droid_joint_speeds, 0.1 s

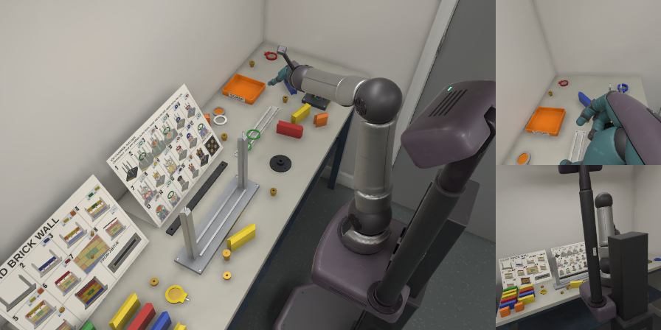R joints 26 13 -10 105 127 -13 -59, 529 -340 323, 70 -3 -71, -5 -100 -1, 33, tips 15 14 125, 15 80 125, 6 44 74, -10 40 66, -21 39 59. Torso joints 688. Base. Camera 12 743 1258, 33 -56 -76, -86 -51 0

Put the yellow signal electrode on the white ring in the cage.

[-0.48, -0.27, 0.16, 0.11, -0.30, -0.57, 0.53, 0.66, 0.000, 0.000, 0.000, 0.000, 0.000, 0.000, 0.000, 0.000, 0.000, 0.000, 0.000, 0.000, 0.000, 0.000, 0.000, 0.000, 0.000, 0.000, 0.00]
